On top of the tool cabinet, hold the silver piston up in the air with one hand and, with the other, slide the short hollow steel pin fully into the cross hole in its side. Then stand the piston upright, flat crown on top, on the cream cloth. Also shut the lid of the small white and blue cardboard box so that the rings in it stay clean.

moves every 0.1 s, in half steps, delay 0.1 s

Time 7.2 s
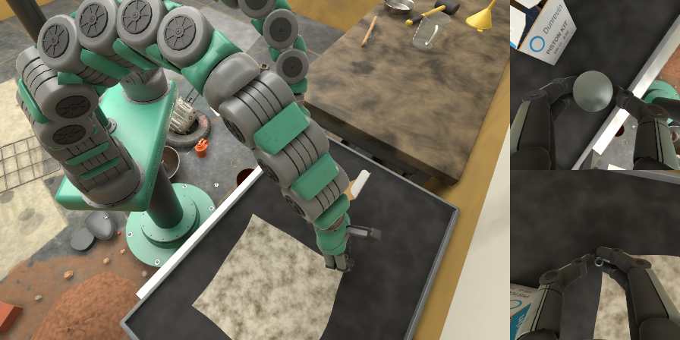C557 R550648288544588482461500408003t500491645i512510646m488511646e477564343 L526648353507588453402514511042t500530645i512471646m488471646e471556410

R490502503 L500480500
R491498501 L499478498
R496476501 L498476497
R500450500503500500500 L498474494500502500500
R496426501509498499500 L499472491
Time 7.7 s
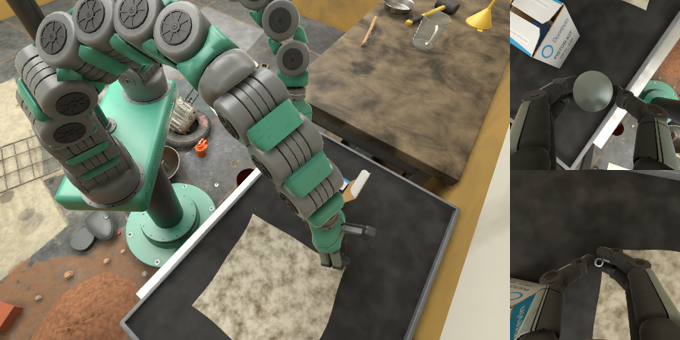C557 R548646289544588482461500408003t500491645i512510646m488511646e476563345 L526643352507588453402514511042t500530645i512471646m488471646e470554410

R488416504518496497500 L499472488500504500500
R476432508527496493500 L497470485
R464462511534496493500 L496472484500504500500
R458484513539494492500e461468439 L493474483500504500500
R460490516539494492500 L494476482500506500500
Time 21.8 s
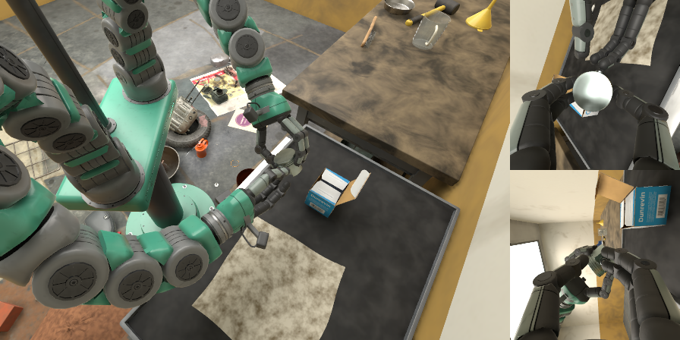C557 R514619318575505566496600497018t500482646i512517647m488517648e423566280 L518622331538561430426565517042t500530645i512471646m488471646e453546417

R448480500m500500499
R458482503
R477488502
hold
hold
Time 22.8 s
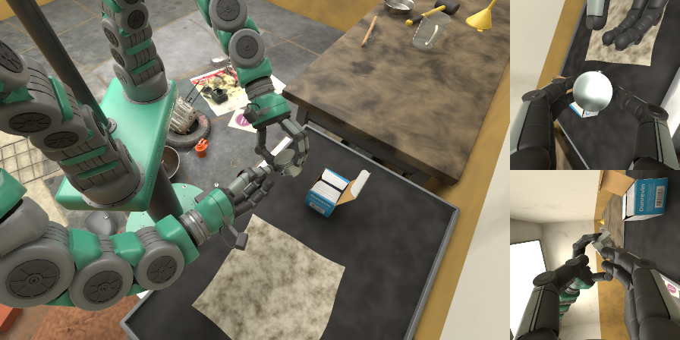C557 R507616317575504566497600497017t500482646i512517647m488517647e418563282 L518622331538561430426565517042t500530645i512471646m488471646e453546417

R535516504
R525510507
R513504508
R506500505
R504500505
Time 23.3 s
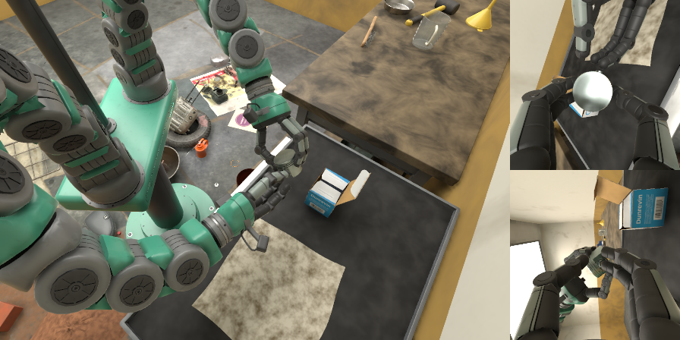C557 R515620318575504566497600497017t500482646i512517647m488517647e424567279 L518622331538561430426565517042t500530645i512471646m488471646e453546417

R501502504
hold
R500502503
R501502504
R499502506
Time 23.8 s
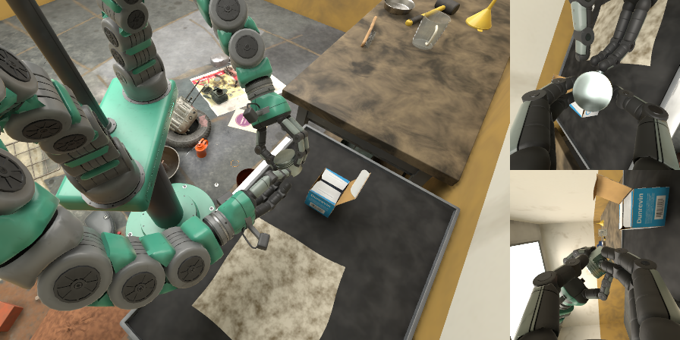C557 R515620319575504566497600497017t500482646i512517647m488516647e424567279 L518622331538561430426565517042t500530645i512471646m488471646e453546417

R498502504
R500502503
R502500503
R505496504
R505494504
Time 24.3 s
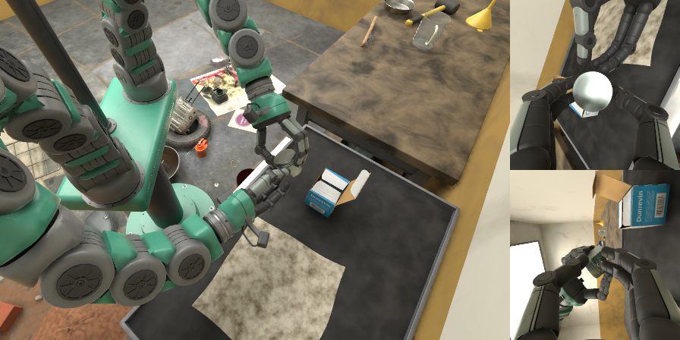C557 R515621320575504566497600497017t500482646i512517647m488516647e424568279 L518622331538561430426565517042t500530645i512471646m488471646e453546417

R505494504
R502494503
R502496503
R502498503
R502500503
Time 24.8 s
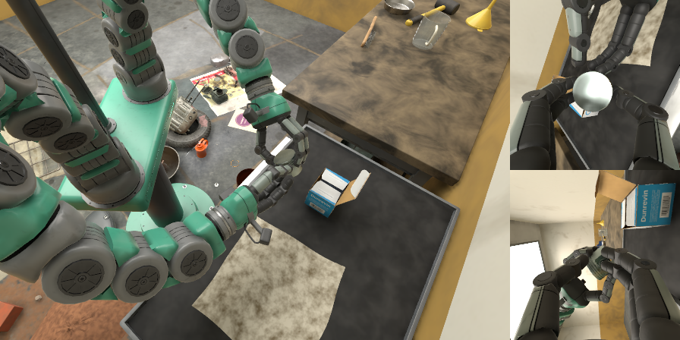C557 R516619320575504566497600497017t500482646i512517647m488516647e425567281 L518622331538561430426565517042t500530645i512471646m488471646e453546417

hold
R499500498
R487498485
R473496473
R457488474
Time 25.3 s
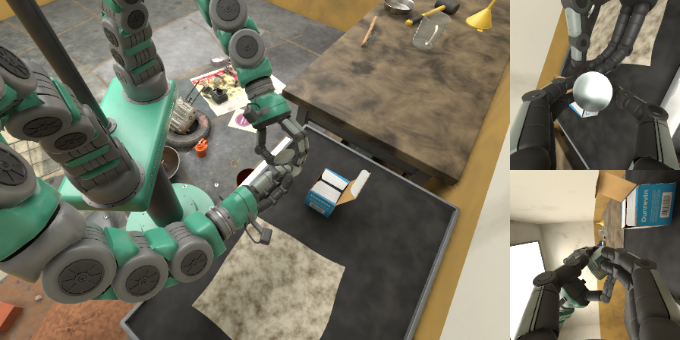C557 R515619320575504566497600497017t500482646i512517647m488516647e424567280 L518622331538561430426565517042t500530645i512471646m488471646e453546417

R449482487e463476514
R448480500
R459482505
R477488502
hold
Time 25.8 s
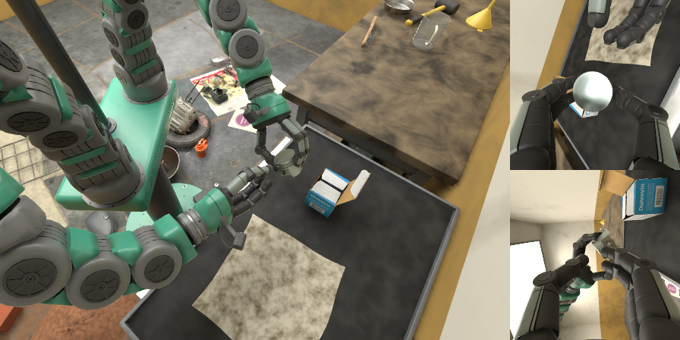C557 R504615317576504565497600497017t500482646i512517647m488516647e415562283 L518622331538561430426565517042t500530645i512471646m488471646e453546417

hold
hold
R485496479498502504500 L499500478505496506500
R468490456496508508500 L497500455508490514500
R452486436494516512500 L492506434510484520500e454516388
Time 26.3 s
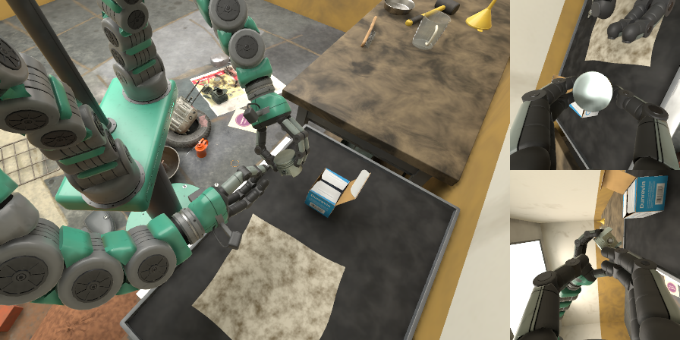C557 R502614316576505565496600497017t500482646i512517647m488516647e414560284 L519622330538562431425564516042t500530645i512471646m488471646e452546414

R444484429492520516500 L492506424512480523500e471530395
R438484421491524521500 L490518414513480528500e494540403
R436484418488526524500 L489526409511478529500e521544420
R437484420488526524500 L490530414508478529500e544544434
R441488422489526523500 L492534417508480529500e559544442
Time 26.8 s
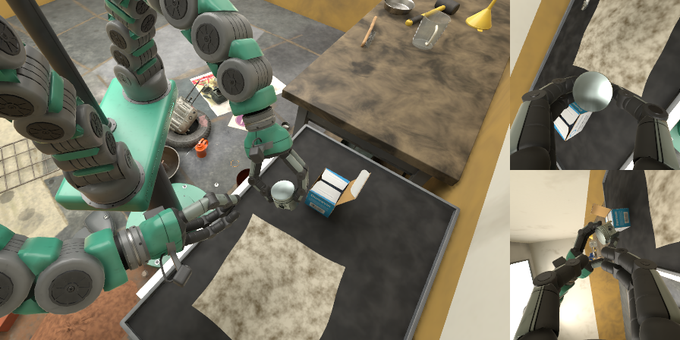C557 R488611297584522549479597491017t500482646i512517647m488516647e400548294 L516625310533577445411545509042t500530645i512471646m488471646e446554388

R446488428490524520500 L495534422506482525500e564548449
R452488436491520519500 L499536427505482524500
R455490441493518517500 L498542432504482522500
R457492444492518516500 L495548435502484523500e559566448
R461492446492518516500 L497550441501486522500e545560446
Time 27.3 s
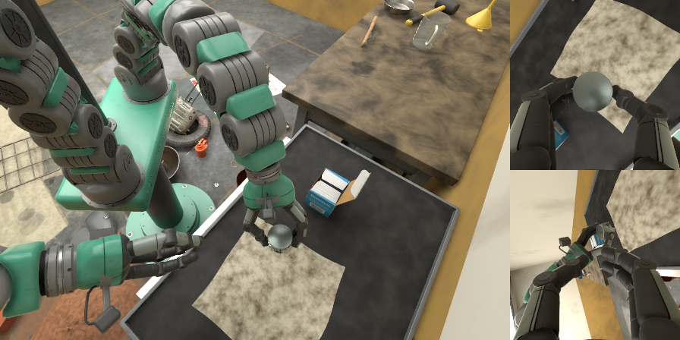C557 R474608278586541529460591489017t500482646i512517647m488516647e396540303 L514635291523587456403524495042t500530645i512471646m488471646e462568374

R467492455494516512500 L497554458501490514500e524546455
R475492466494512509500 L499552478500492507500e510534473
R486496483 L499542491500496503500e502520489
R495500496500502503500 L502530499e499510496
hold
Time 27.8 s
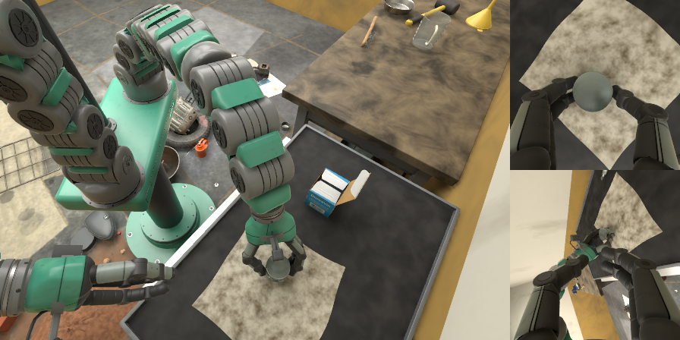C557 R467607268585551517450586490017t500482646i512517647m488516647e395536307 L513648282517589458402512487042t500530645i512471646m488471646e469580365

R501500502
L500502500
hold
Lt500479494i500518495m500518495
Lt500494499i500505499m500505499
Lt500501500i500499500m500499500
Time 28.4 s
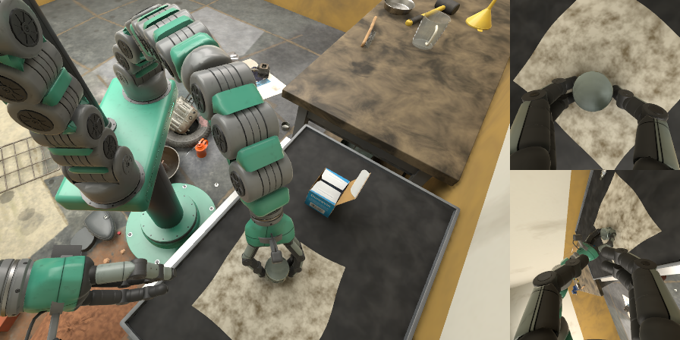C557 R466607268584551517450586490017t500482646i512517647m488516647e396536307 L513650282517589458402512487042t500530645i512471646m488471646e468580365

Lt500501500i500499500m500499500
Lt500501500i500498500m500498500
Lt500502500i500498500m500498500
Lt500506500i500494500m500493500
Lt500511500i500491500m500490500
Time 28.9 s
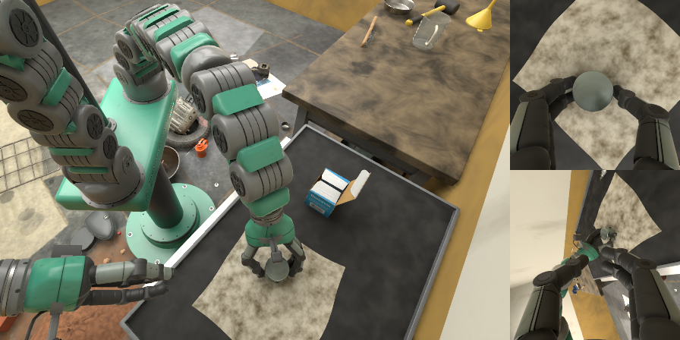C557 R466607268584551517450586490017t500482646i512517647m488516647e396536307 L513650282516589458402512487048t500533645i512468647m488468646e468580365

Lt500508500m500492500
hold
hold
hold
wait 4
L500494500
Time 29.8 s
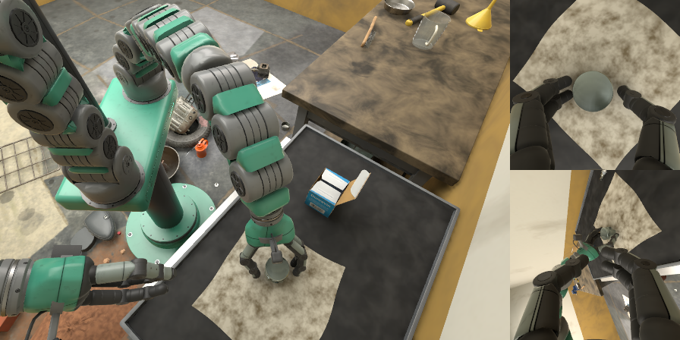C557 R466607268584551517450586490017t500482646i512517647m488516647e396536307 L513650282517589458402512487066t500542645i512459646m488460646e468580365

L500470503
L501444509500498500500
L504424526498490501500
L510422547497480502500
L515432565494470502500
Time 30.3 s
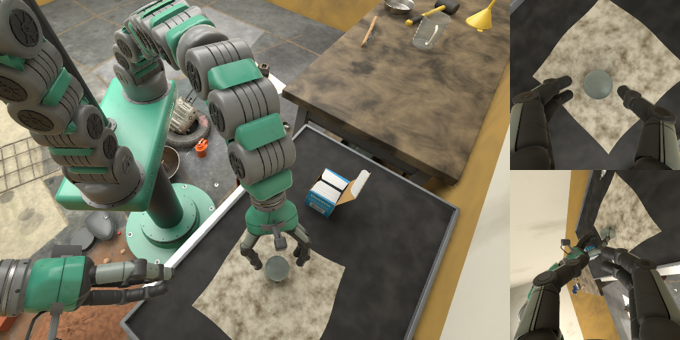C557 R466607268584551517450586490017t500482646i512517647m488516647e396536307 L513638285518589458402512482066t500542645i512459646m488459646e467575367

L521444574491464501500
L523454580492460503500
L523452580492460503500
L523452580494460502500
L522456578494460502500
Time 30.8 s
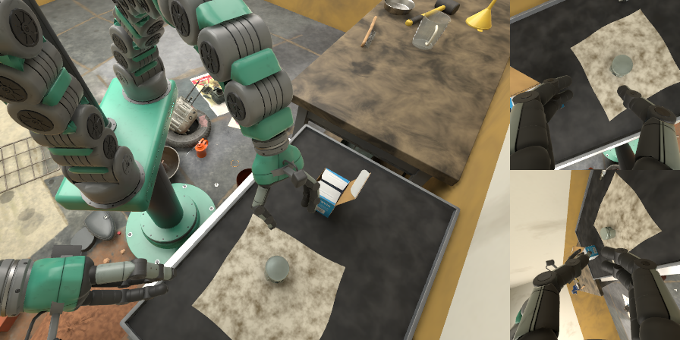C557 R466607268584551517450586490017t500482646i512517647m488516647e396536307 L519624305530586459413507451066t500542645i512459646m488459646e459557380

L521454574493462500500
L520458572494464502500
L520464565494468502500
L516466553494474502500
L512476541497480502500
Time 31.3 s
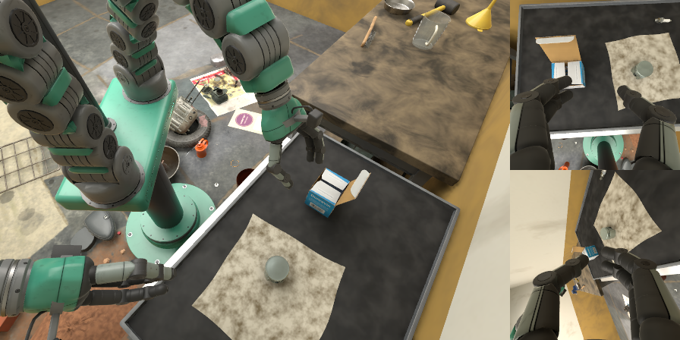C557 R466607268584551517450586490017t500482646i512517647m488516647e396536307 L524613323541584464432502426066t500542645i512459646m488459646e451547391

L509484530498484501500
L504490516
L502496506500496500500
hold
hold
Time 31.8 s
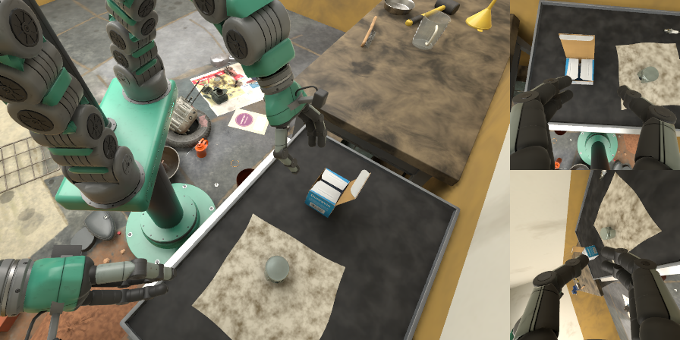C557 R466607268584551517450586490017t500482646i512517647m488516647e396536307 L526610328544584467440500420066t500542645i512459646m488459646e449545394

L523502484
L545504467
L565508453
L570510450
L571512451
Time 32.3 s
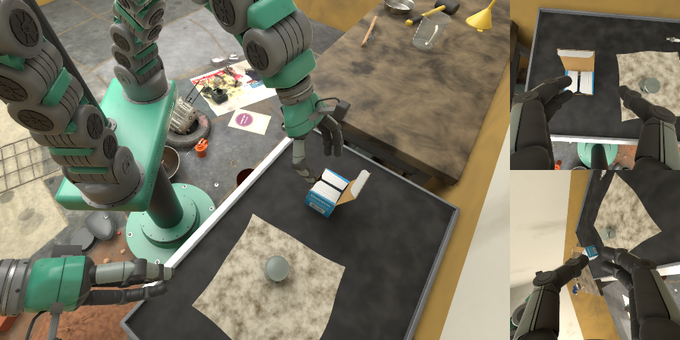C557 R466607268584551517450586490017t500482646i512517647m488516647e396536308 L536611321543584468440500420066t500542645i512459646m488459646e458550390

L565512453
L554520461e560556467
L537528473
L520526483499498498500
R500500500 L510518493
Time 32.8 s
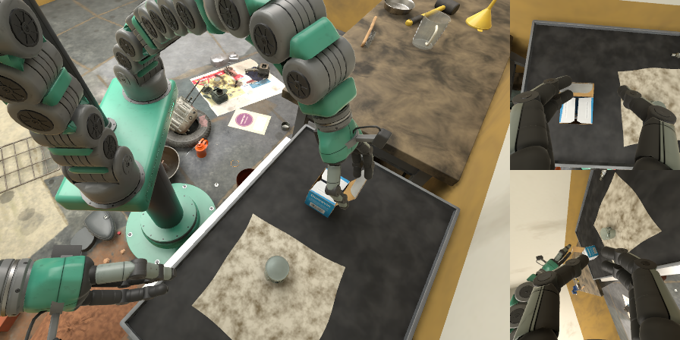C557 R467607268584551517450586490017t500482646i512517647m488516647e396536308 L549616312543584468440500420066t500542645i512459646m488459646e477565381

L499508496499500498500
hold
L502494499
L506484495
L513484491
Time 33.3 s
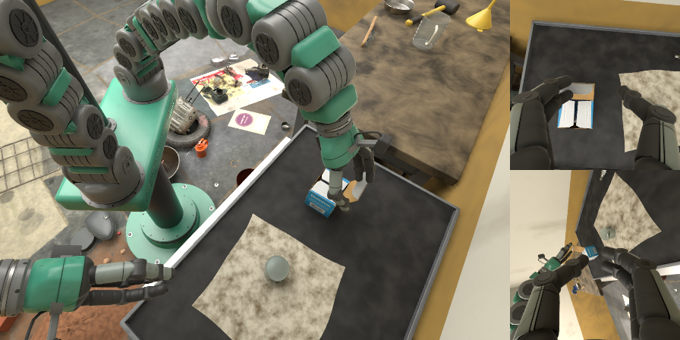C557 R466607268584551517450586490017t500482646i512517647m488516647e395536307 L550617311544584468440500420066t500542645i512459646m488459646e477567381

L517492486e523530481
L519506486e521538475
L520502483e521546468
L521508485e522560462
L519528486
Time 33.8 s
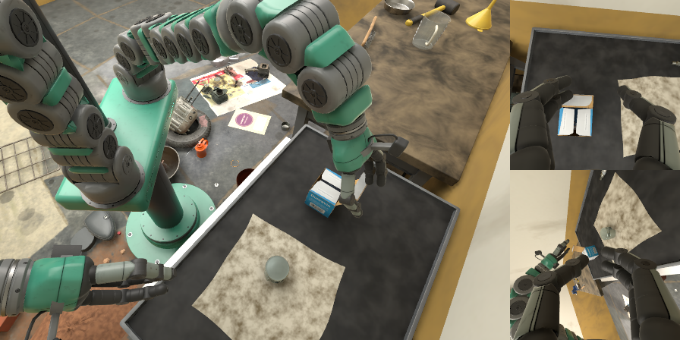C557 R466607268584551517450586490017t500482646i512517647m488516647e396536307 L554615308543584467440500420066t500542645i512459646m488459646e483575376

L516544491
L497532500e492472523
L478514514e476444539
R500500500 L467498529e463432544
L463498531
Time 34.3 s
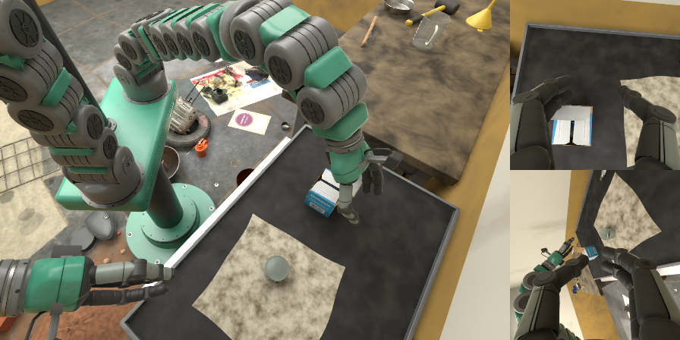C557 R466607268584551517450586490017t500482646i512517647m488516647e396536307 L554621307544584467440500420066t500542645i512459646m488459646e483576376

L463502531
R500500500 L462510530
L463512527
L468516523
L471520521
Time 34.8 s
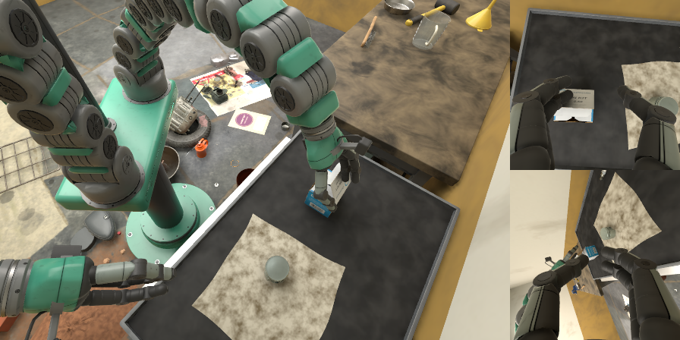C557 R467607268584551517450586490017t500482646i512517647m488516647e396536307 L545623315544583467440500420066t500542645i512459646m488459646e471562383

L475522520
L476522518
L476524518
L477516516
L484516512
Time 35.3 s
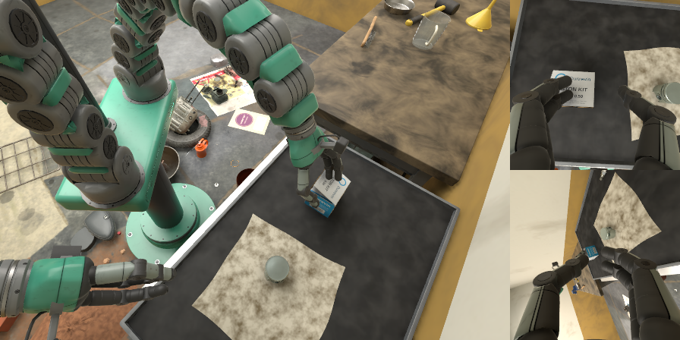C557 R466607268584551517450586490017t500482646i512517647m488516647e395536307 L538629320544584467440500420066t500542645i512459646m488459646e463558385

L492516506
L496522501m500499501
L497528502
L500526500
L500520500
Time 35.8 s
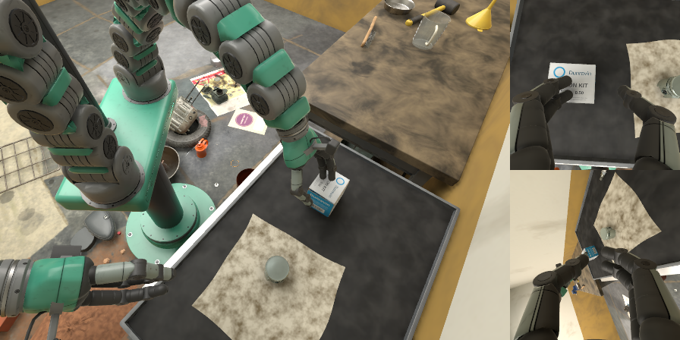C557 R466607268584551517450586490017t500482646i512517647m488516647e395536307 L536632321545583468440501420066t500542645i512459646m488459646e460558386

L498522501
L498522501
hold
Lm500499502
L500518500
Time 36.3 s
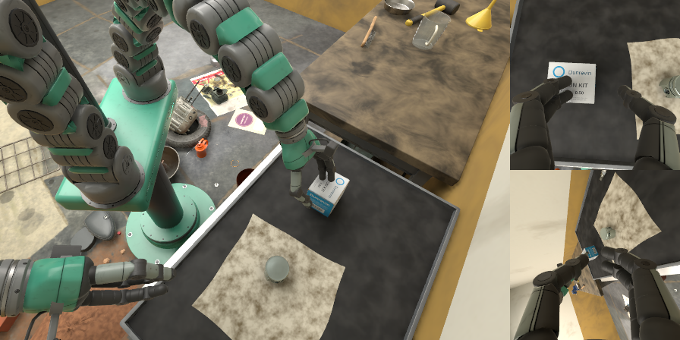C557 R466607268584551517450586490017t500482646i512517647m488516647e396536307 L536633321545583468440502420066t500542645i512459646m488459646e460558385

hold
hold
L498510501m500499502
L498490501
L495466504
